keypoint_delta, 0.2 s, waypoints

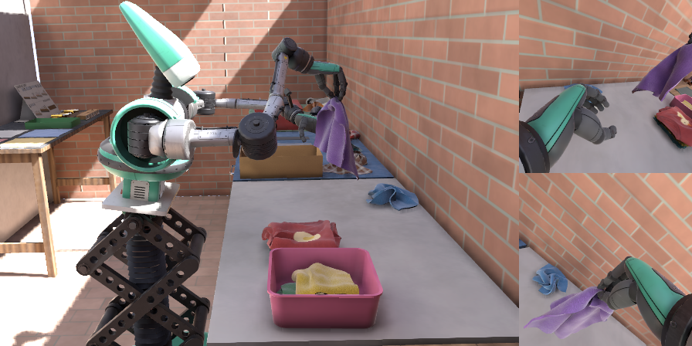R 235 196 1585, 37 93 8, 90 -38 19, 0, tips 15 36 124, 22 49 125, 2 49 126, -13 47 121, -27 48 109. L 185 382 1843, -8 58 -81, -99 7 14, 40, tips 15 -19 124, 21 -75 125, 4 -74 125, -13 -74 122, -28 -77 109. Base. Camera 600, -1 27 96, 100 2 0

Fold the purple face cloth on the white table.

R497500505499500500499500500t505538480i496478489m504488493r500501500l500501500 L501500500500498498500499498t500500500m500500500r500500500l500500500 B500500500
